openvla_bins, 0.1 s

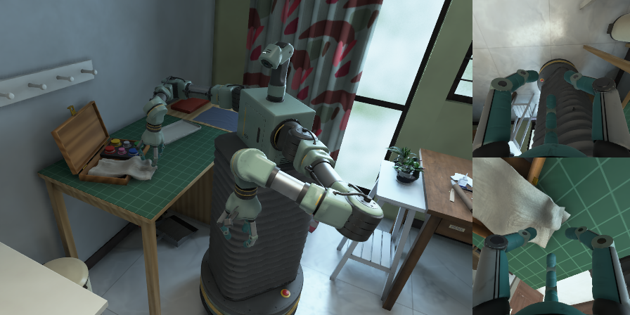R -372 8 1376, -20 84 50, 98 20 6, 53, tips 0 -35 146, 30 17 146, -30 17 146. L 11 220 890, -9 86 51, -99 -5 -9, 48, tips 0 32 146, 28 -16 147, -28 -16 147. Base. Camera 817, 8 -86 -51

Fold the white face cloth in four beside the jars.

127 135 132 128 127 127 106 128 128 128 128 128 128 128 128 128 128 128 128 128 128 128 87 128 128 128 128 128 128 128 128 128 128 128 128
